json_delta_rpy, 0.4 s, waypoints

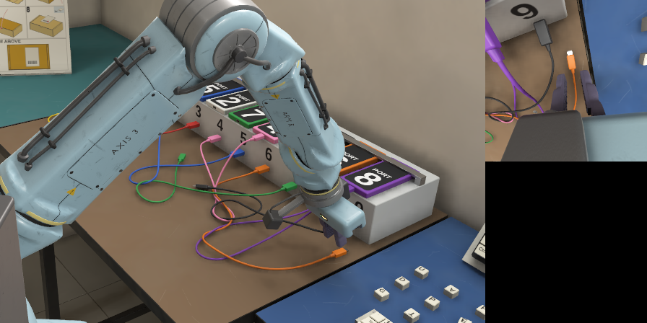R 366 -480 49, 20 -28 -94, -83 -56 -1, 20. Base. Camera -579 -297 679, 88 -3 -47, 0 -100 6

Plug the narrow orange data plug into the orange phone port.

{"arm": {"position": {"x": 6.7, "y": -10.2, "z": -32.4}, "grip": 0.00}}
